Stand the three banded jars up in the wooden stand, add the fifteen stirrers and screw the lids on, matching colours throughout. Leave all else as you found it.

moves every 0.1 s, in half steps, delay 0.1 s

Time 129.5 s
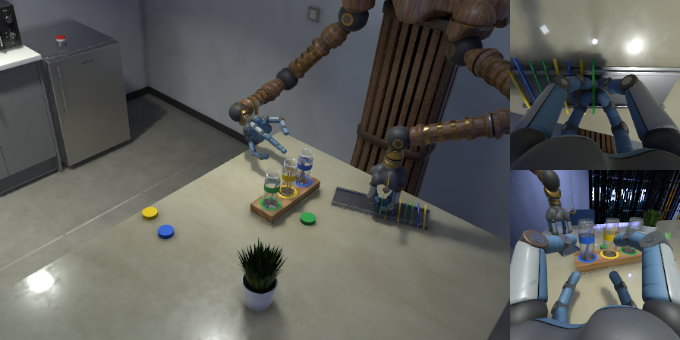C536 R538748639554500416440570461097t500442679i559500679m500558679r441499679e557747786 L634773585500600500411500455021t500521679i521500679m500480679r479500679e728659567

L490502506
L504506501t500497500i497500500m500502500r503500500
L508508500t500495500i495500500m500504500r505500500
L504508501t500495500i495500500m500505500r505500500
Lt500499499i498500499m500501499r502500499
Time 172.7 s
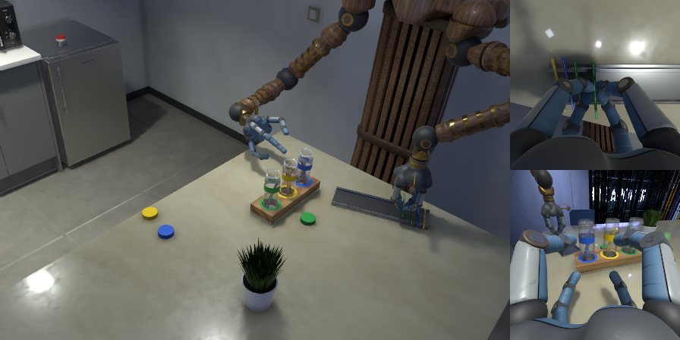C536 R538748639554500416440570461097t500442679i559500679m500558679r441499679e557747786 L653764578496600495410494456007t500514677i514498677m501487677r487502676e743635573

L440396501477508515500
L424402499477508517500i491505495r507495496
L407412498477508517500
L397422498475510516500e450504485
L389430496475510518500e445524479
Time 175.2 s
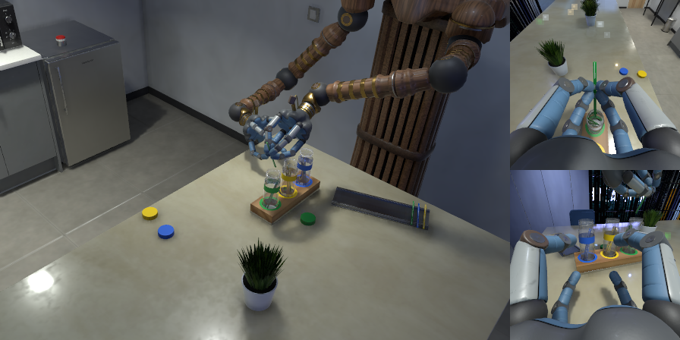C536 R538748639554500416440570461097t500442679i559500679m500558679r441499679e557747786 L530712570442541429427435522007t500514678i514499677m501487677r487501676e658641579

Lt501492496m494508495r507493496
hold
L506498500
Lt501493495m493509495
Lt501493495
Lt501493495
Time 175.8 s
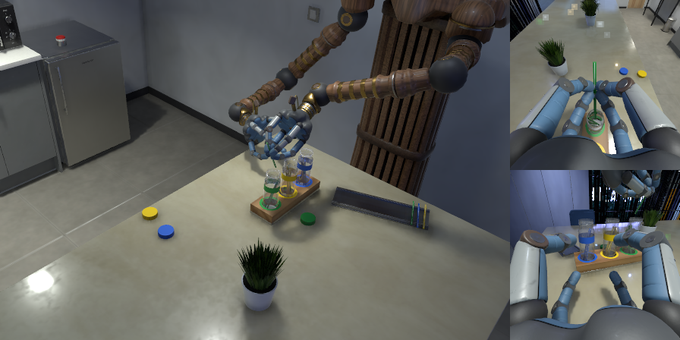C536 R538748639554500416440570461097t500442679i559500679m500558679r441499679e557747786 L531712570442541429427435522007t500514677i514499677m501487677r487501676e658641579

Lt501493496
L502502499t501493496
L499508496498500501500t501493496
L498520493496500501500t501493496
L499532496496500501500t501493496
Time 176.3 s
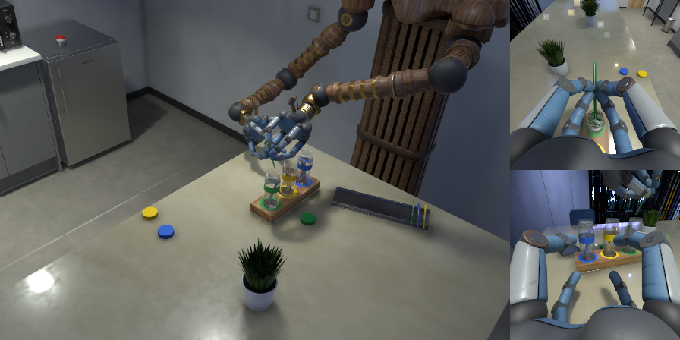C536 R538748639554500416440570461097t500442679i559500679m500558679r441499679e557747786 L530715569442540429427436523007t500514677i514499677m501487677r487501676e657643579

L503544503t501493496
L511550513499500502500t501493496
L515542514t501496498i495504497m496504497r503496498
L513528512t500500501i499500500m500501500r501500500
L509514506t500501500i501500500m500499500r499500500
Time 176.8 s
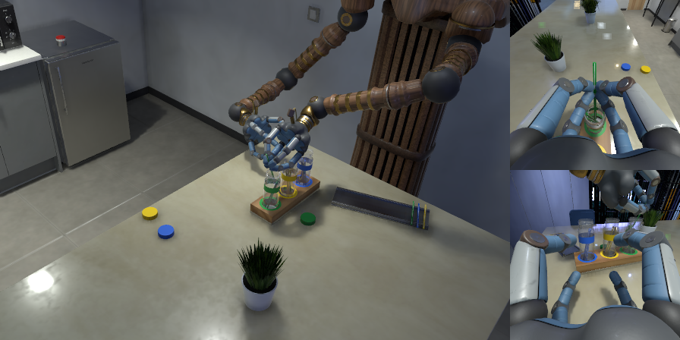C536 R538748639554500416440570461097t500442679i559500679m500558679r441499679e557747786 L531726571442539428427435524008t500514677i514499677m501486677r486501676e655651579

L505506503t500502499i502501500m500498500r498500500
Lt500502499i502501499r497499499
Lt500503500i503501500m499497500r497499500
Lt500504500i504501500m499497500r496499500
Lt500502500r498500500
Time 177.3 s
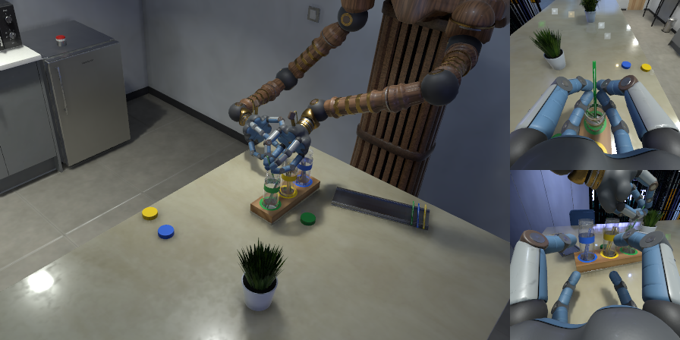C536 R538748639554500416440570461097t500442679i559500679m500558679r441499679e557747786 L531727571442539428427435524015t500518677i517499677m501483677r483501676e655651580

Lt500503501i503501501m500496501r497499502
Li503500501m499496501r497499502
Lt500503501r497499502
Lt500502501i502500501m499498501r498500501
Lr498500501
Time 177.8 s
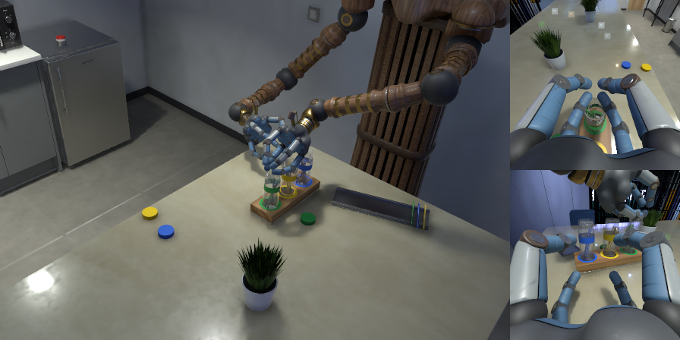C536 R538748639554500416440570461097t500442679i559500679m500558679r441499679e557747786 L531727571442539428427435524024t500522678i522500678m500479678r479500678e655651580

hold
hold
Li501500500m500499500r499500500
Lt500502500i502500500m500498500r497500500
Lr498500500
Lm500498500
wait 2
L510492501
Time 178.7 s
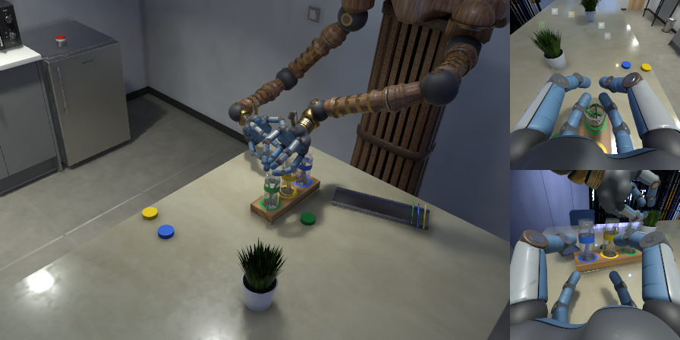C536 R538748639554500416440570461097t500442679i559500679m500558679r441499679e557747786 L531727571442539428427435524030t500525679i524500679m500475679r476500679e655651580

L517484498502500499500t500497500i498500500m500503500r503500500
L534478488507498498500t500498499i498500499m500503499r503500499
L552478474512498495500t500495498i493500497m500507497r507500497
L577482458519498492500t500499500i500501500m500501500r501500500
L601490448523496490500t500498500i497500499m500503499r504500499e597454468
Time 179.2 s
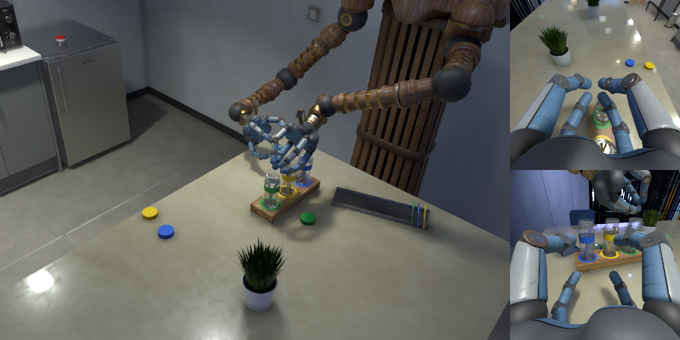C536 R538748639554499416440570461097t500442679i559500679m500558679r441499679e557747786 L542723566445547431425437517021t500521678i520500677m500480677r480500677e667645574

L615498450526496488500t500495498i493500497m500507497r507500497
L622506460528494487500t500501501i502500501m500499501r499500501
L626512469528494487500t500499499i498500499m500502499r502500499
L628514478528494487500t500502502i503500503m500496503r496500503
L628520484528494487500t500499500i499500500m500501500r501500500
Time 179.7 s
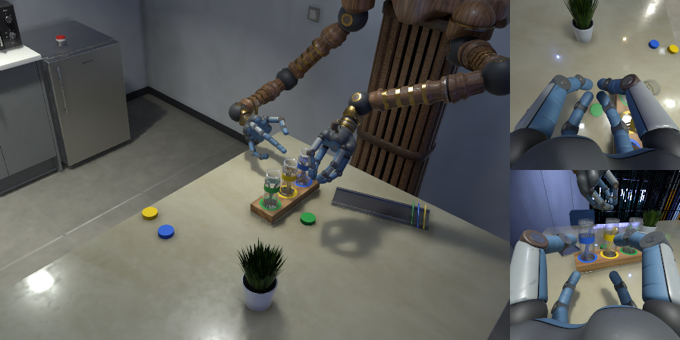C536 R538748639554500416440570461097t500442679i559500679m500558679r441499679e557747786 L579727556455571445417445496019t500520678i519500678m500481678r482500678e698633569

L629524489529492485500t500496498i494500497m500506497r506500497
L630526495527492484500t500501501i501500501m500499501r498500501
L628528501527492484500t500502501
L627534505527492484500e576470516
L624538508527492482500e570474516
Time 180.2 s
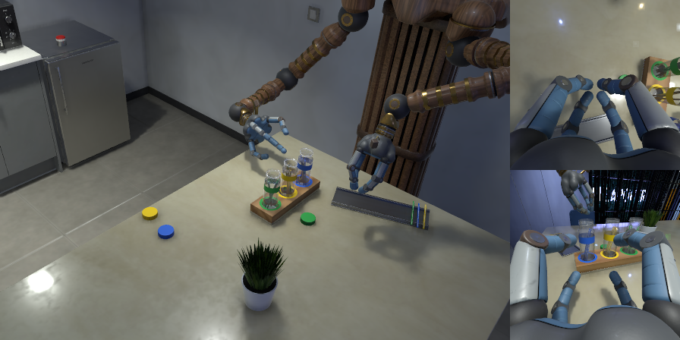C536 R538748639554500416440570461097t500442679i559500679m500558679r441499679e557747786 L610734556468586460412457480020t500520679i520500679m500481679r480500679e724625572

L622542516527492482500e573500513
L621546521527492482500e582534509
L617552529527492482500
L611558533525490482500
L601564541525490482500
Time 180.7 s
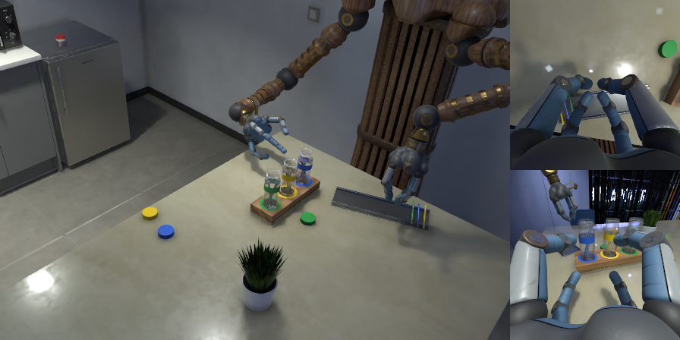C536 R538748639554500416440570461097t500442679i559500679m500558679r441499679e557747786 L645750564486597482409480464020t500520679i520500679m500480679r480500679e745629575

L591570549525492482500
L576568549521492483500e509530496
L559560544519492484500e496528493
L538544537513496489500
L521528524508498494500
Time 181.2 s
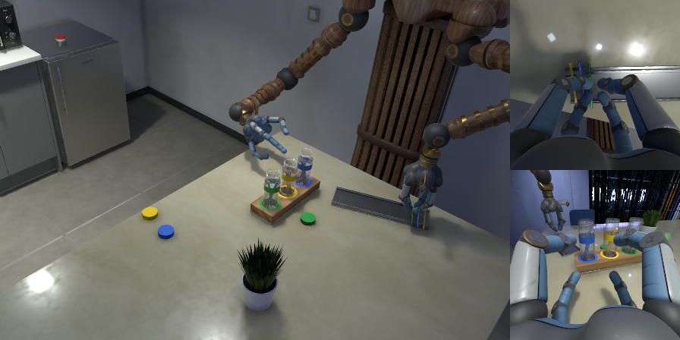C536 R538748639554500416440570461097t500442679i559500679m500558679r441499679e557747786 L661765575498600498410497457020t500520679i520500679m500480679r480500679e750637575

L509512513503498495500
hold
L501498502500500500500
hold
L501498502
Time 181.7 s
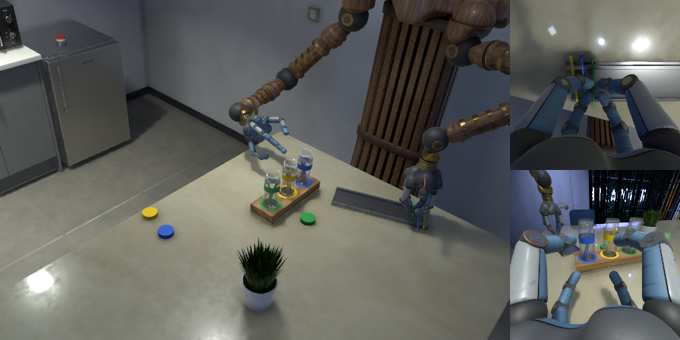C536 R538748639554500416440570461097t500442679i559500679m500558679r441499679e557747786 L662767576500600500410500456020t500520679i520500679m500480679r480500679e749638575

hold
hold
L499498504
hold
L499498504
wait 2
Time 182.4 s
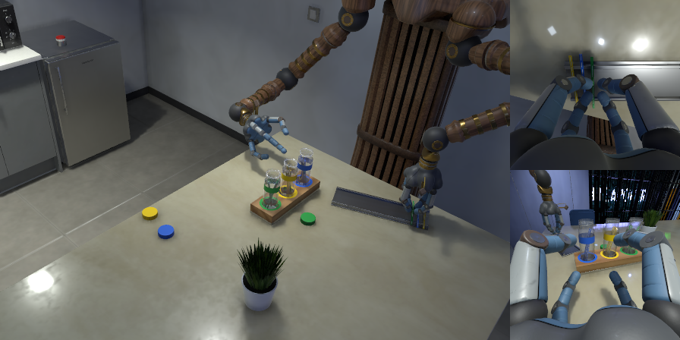C536 R538748639554500416440570461097t500442679i559500679m500558679r441499679e557747786 L662767577500600500410500456020t500520679i520500679m500480679r480500679e749638575

hold
L504512501500498500500
L504524499
L504528499500498500500
L500524500500498500500
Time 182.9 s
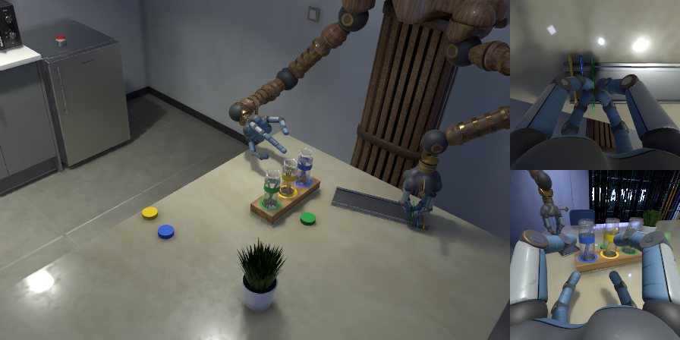C536 R538748639554500416440570461097t500442679i559500679m500558679r441499679e557747786 L663772576500600500411500455020t500520679i520500679m500480679r480500679e749641574

L490514506
L481504509
L490502506
L502506501t500498500i497500500m500503500r503500500
L506508500t500496500i495500500m500505500r505500500
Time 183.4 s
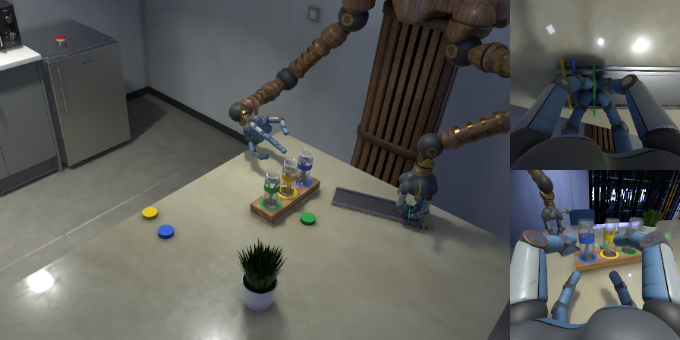C536 R538748639554500416440570461097t500442679i559500679m500558679r441499679e557747786 L660774577500600500411500454020t500520679i520500679m500480679r480500679e747644573

L504508501t500496500
Lt500499499i497500498m500503498r503500498
Lt500496498i493500496m500507496r508500496
Lt500493496i489500494m500511494r512499493
Lt500492496i489501494m499511494r512499493
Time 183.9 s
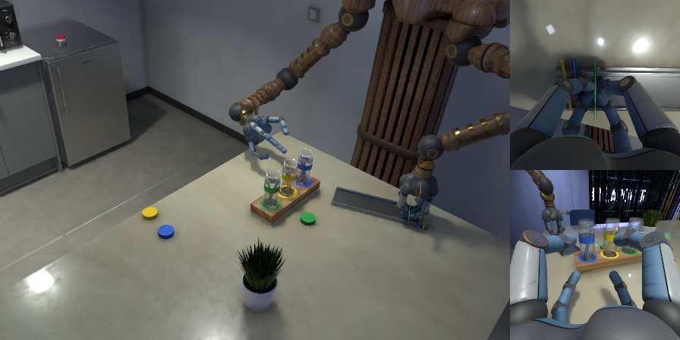C536 R538748639554500416440570461097t500442679i559500679m500558679r441499679e557747786 L661775577500600500411500454009t500515678i514499677m501486677r486501678e747645573

Lr510498495
Li491503495r508497496
L503496503m498508495
L501486504
L495466503498500501500e498472501
